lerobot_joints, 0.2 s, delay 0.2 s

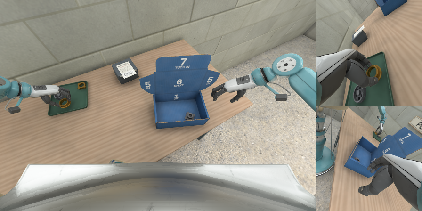R joints 31 57 -29 97 94 -75 -61, 424 -294 123, 0 2 -100, 17 98 2, 60, tips 15 10 124, 21 84 126, 4 85 125. L joints 40 68 -53 65 121 -52 -78, 453 484 53, 2 -2 -100, -66 75 -3, 37, tips 15 -20 124, 21 -72 126, 4 -71 125. Torso joints 355. Base. Head 0 60. Camera 119 0 594, 50 0 -87, 0 -100 0
{"right_j1.pos": 31.3, "right_j2.pos": 56.7, "right_j3.pos": -29.2, "right_j4.pos": 97.4, "right_j5.pos": 94.0, "right_j6.pos": -74.8, "right_j7.pos": -61.1, "right_grip.pos": 62, "right_thumb_x.pos": 14.9, "right_thumb_y.pos": 9.6, "right_thumb_z.pos": 124.3, "right_index_x.pos": 21.2, "right_index_y.pos": 84.1, "right_index_z.pos": 125.9, "right_middle_x.pos": 4.3, "right_middle_y.pos": 84.5, "right_middle_z.pos": 125.0, "left_j1.pos": 39.6, "left_j2.pos": 68.2, "left_j3.pos": -53.0, "left_j4.pos": 64.8, "left_j5.pos": 120.9, "left_j6.pos": -52.1, "left_j7.pos": -77.7, "left_grip.pos": 38, "left_thumb_x.pos": 15.2, "left_thumb_y.pos": -20.1, "left_thumb_z.pos": 124.4, "left_index_x.pos": 20.7, "left_index_y.pos": -72.5, "left_index_z.pos": 125.5, "left_middle_x.pos": 3.6, "left_middle_y.pos": -70.9, "left_middle_z.pos": 124.8, "t1.pos": 355.2, "forward.pos": 0.0, "left.pos": 0.0, "turn_left.pos": 0.0, "pan.pos": 0.1, "tilt.pos": 60.0}

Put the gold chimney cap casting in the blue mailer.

{"right_j1.pos": 31.3, "right_j2.pos": 56.7, "right_j3.pos": -29.2, "right_j4.pos": 97.4, "right_j5.pos": 93.9, "right_j6.pos": -74.8, "right_j7.pos": -61.1, "right_grip.pos": 62, "right_thumb_x.pos": 15.0, "right_thumb_y.pos": 9.8, "right_thumb_z.pos": 124.3, "right_index_x.pos": 21.1, "right_index_y.pos": 83.7, "right_index_z.pos": 125.3, "right_middle_x.pos": 4.4, "right_middle_y.pos": 84.6, "right_middle_z.pos": 125.0, "left_j1.pos": 39.6, "left_j2.pos": 75.3, "left_j3.pos": -54.0, "left_j4.pos": 87.1, "left_j5.pos": 113.6, "left_j6.pos": -45.9, "left_j7.pos": -60.9, "left_grip.pos": 23, "left_thumb_x.pos": 18.2, "left_thumb_y.pos": -53.1, "left_thumb_z.pos": 114.2, "left_index_x.pos": 20.0, "left_index_y.pos": -50.7, "left_index_z.pos": 119.5, "left_middle_x.pos": 4.8, "left_middle_y.pos": -61.5, "left_middle_z.pos": 121.4, "t1.pos": 355.2, "forward.pos": 0.0, "left.pos": -0.2, "turn_left.pos": 0.0, "pan.pos": -0.1, "tilt.pos": 60.0}
